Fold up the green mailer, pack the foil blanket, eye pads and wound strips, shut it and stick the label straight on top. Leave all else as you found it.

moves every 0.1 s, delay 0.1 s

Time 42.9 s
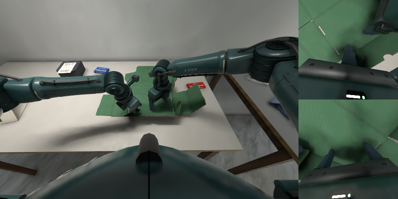C549 R512619343500600500574500567090e574536312 L481614333522595522571500429000e399553298 E500549

L456503521495500505500
L459503522492500508500
L464504527491500509500
L472504535492500508500
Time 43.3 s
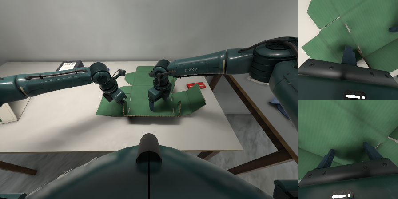C549 R512619343500600500574500567090e574536312 L463615343515598515571500430000e393550294 E500549

L476505542493500507500e523495518
L479505545494500506500
L481505545495499506500
L487507535496499504500
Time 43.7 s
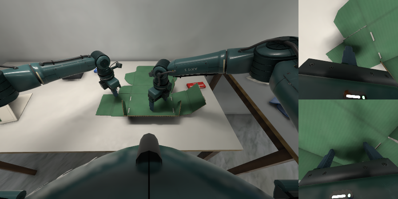C549 R512619343500600500574500567090e574536312 L452616359505600504571499429000e402548301 E500549

L494509523498500503500
L501510512
L507508505500500501500
L509505502
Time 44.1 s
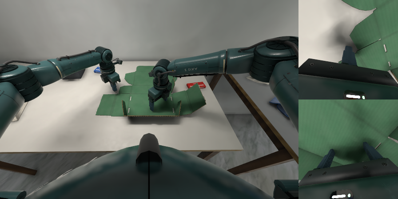C549 R512619343500600500574500567090e574536312 L449619370500600500571500430000e413550306 E500549

L510503502
L506502502
R500513500
hold
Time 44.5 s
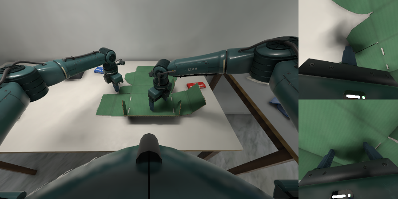C549 R512619343500600500574500567090e574536312 L452620370499600500571500430000e415551307 E500549

hold
L505498501
L506493501
L507488501
L509484501
